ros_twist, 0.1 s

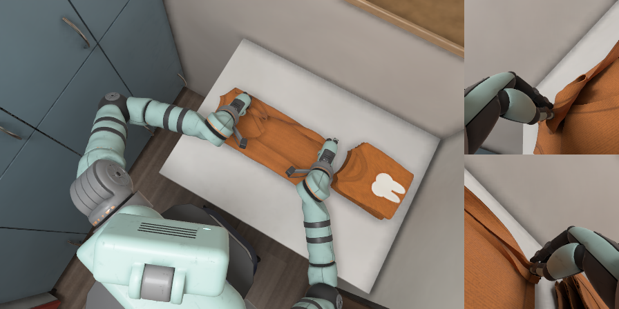R 590 -50 28, 49 11 -87, 84 20 50, 0, tips 13 32 105, 18 43 106, 3 41 106. L 496 210 65, 28 6 -96, -93 -22 -28, 0, tips 13 -32 105, 19 -42 106, 4 -37 105. Base. Camera 171 -40 1146, 17 16 -97, 69 -73 0

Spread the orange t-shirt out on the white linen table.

right_twist: {linear: {x: -0.018, y: -0.003, z: -0.014}, angular: {x: 0.06, y: -0.16, z: -0.01}}
right_gripper: {position: 0.000}
right_thumb: {thumb_x: 0.000, thumb_y: 0.000, thumb_z: 0.000}
right_index: {index_x: 0.000, index_y: 0.000, index_z: 0.000}
right_middle: {middle_x: 0.000, middle_y: 0.000, middle_z: 0.000}
left_twist: {linear: {x: -0.051, y: -0.015, z: -0.065}, angular: {x: 0.05, y: -0.14, z: 0.00}}
left_gripper: {position: 0.000}
left_thumb: {thumb_x: 0.000, thumb_y: 0.000, thumb_z: 0.000}
left_index: {index_x: 0.000, index_y: 0.000, index_z: 0.000}
left_middle: {middle_x: 0.000, middle_y: 0.000, middle_z: 0.000}
cmd_vel: {linear: {x: 0.000, y: 0.000}, angular: {z: 0.00}}
